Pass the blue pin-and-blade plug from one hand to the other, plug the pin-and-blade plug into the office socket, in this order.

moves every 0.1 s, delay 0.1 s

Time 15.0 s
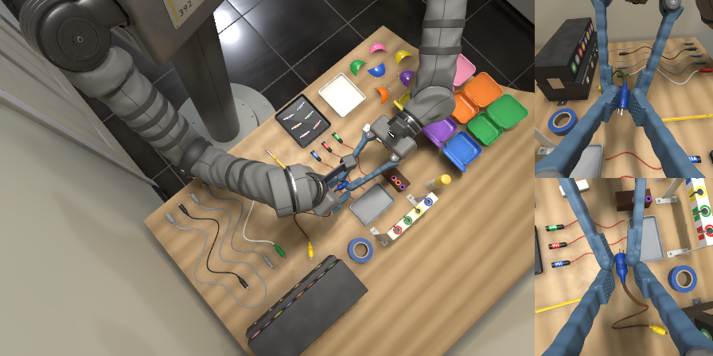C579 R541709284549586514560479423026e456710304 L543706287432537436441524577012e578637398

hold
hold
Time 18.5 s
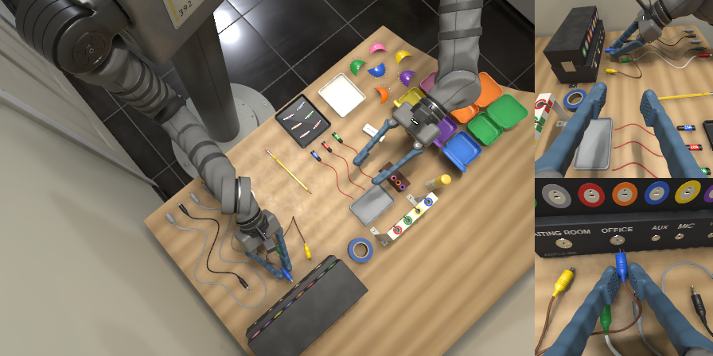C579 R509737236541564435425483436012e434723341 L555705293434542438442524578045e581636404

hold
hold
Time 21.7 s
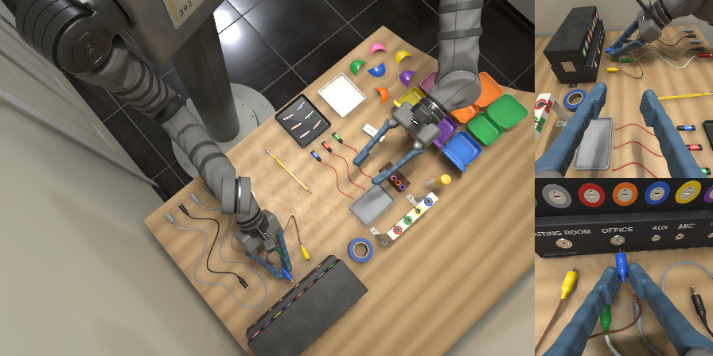C579 R509737236541564435425483436012e434723341 L555705293434542438442524578045e581636404

hold
hold
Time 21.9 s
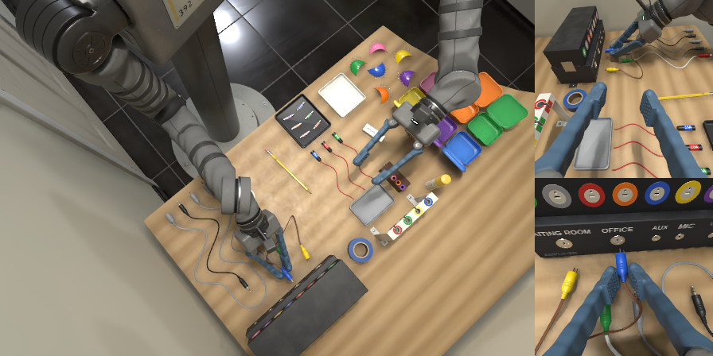C579 R509737236541564435425483436012e434723341 L555705293434542438442524578045e581636404

hold
hold
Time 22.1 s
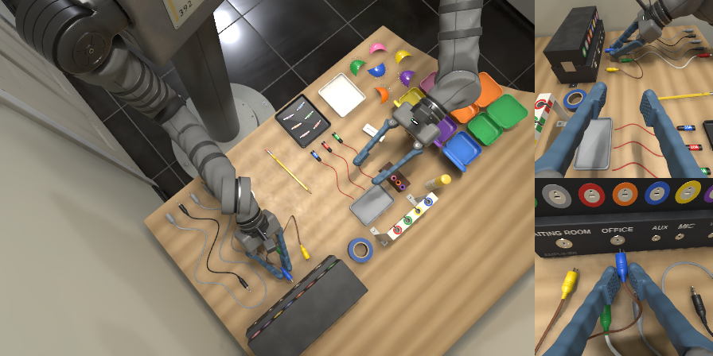C579 R509737236541564435425483436012e434723341 L555705293434542438442524578045e581636404

hold
hold
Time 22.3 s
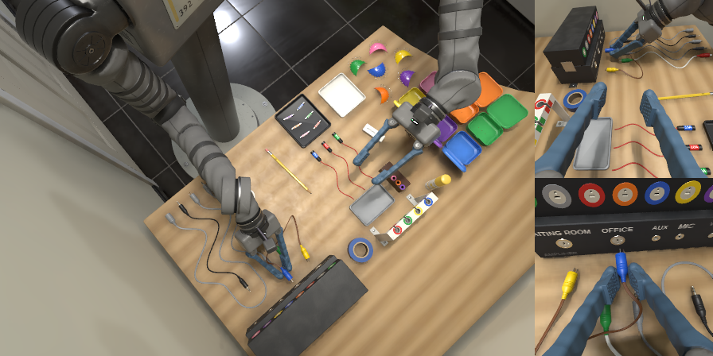C579 R509737236541564435425483436012e434723341 L555705293434542438442524578045e581636404

R504499497501500498500
R507498495503501495500
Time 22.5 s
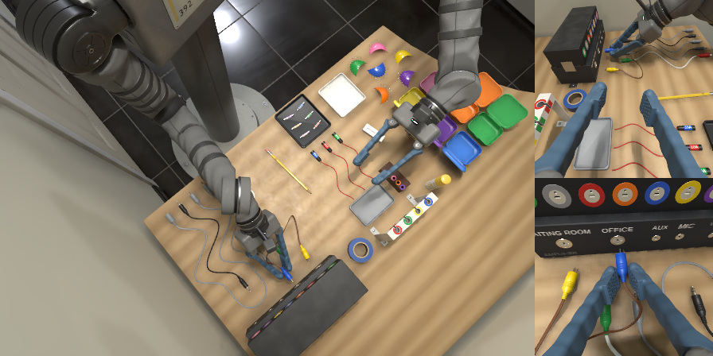C579 R509737236541564435425483436012e434723341 L555705293434542438442524578045e581636404

R507498494
R505499496
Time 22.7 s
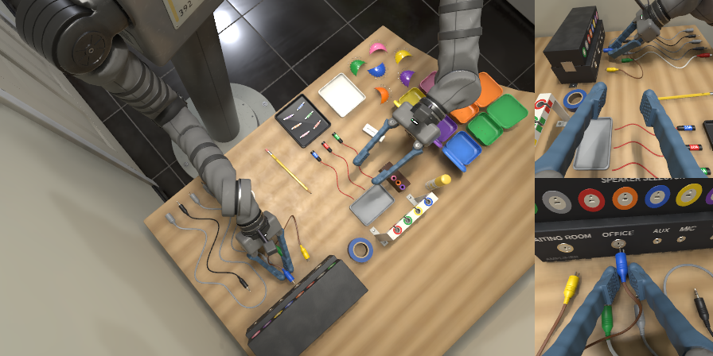C579 R511736235543564436424487436012e435723340 L555705293434542438442524578045e581636404

R503499497
R502500497
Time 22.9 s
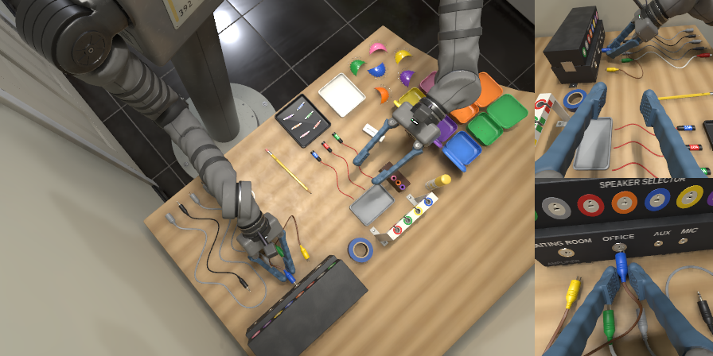C579 R511736235544564436424488436012e436723339 L555705293434542438442524578045e581636404

R502500497
R502500497
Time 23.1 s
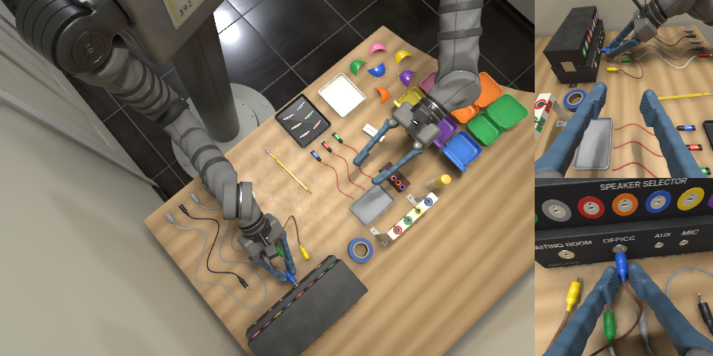C579 R512736234544564436424488436012e436723338 L555705293434542438442524578045e581636404

R502500497
hold
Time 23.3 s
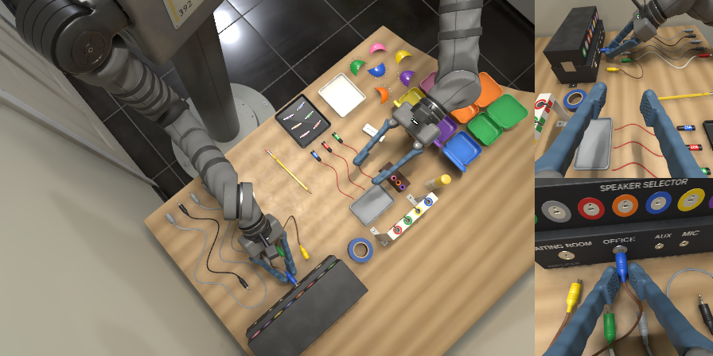C579 R512736234544564436424488436012e436723338 L555705293434542438442524578045e581636404

hold
hold
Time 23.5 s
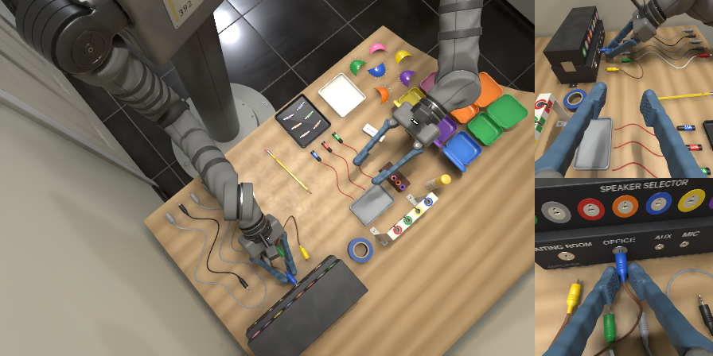C579 R512736234544564436424488436012e436723338 L555705293434542438442524578045e581636404

hold
hold
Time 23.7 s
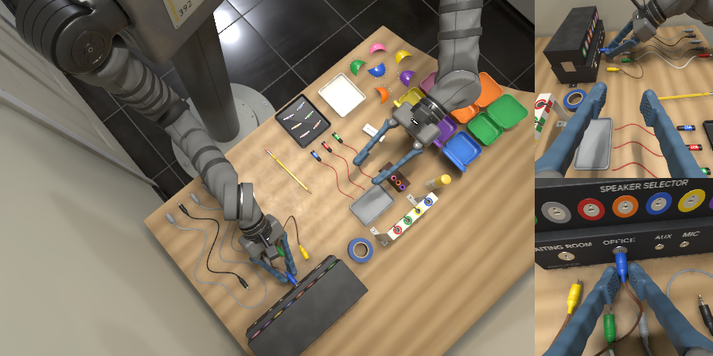C579 R512736234544564436424488436012e436723338 L555705293434542438442524578045e581636404

hold
hold
